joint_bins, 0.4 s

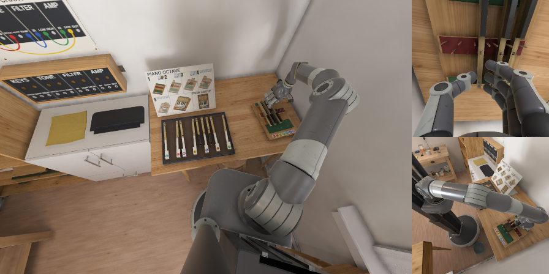R joints 24 74 29 56 -42 65 -139, 774 -100 73, 3 13 -99, -51 85 9, 16, tips 0 -20 176, 30 19 179, 0 19 178, -30 18 178. Torso joints 910. Base. Camera 1 172 918, 42 11 -90, 25 -97 0

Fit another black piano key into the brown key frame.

131 109 135 157 124 121 148 26 128 128 128 128 127 127 128 128 128 128 128 128 128 128 128 128
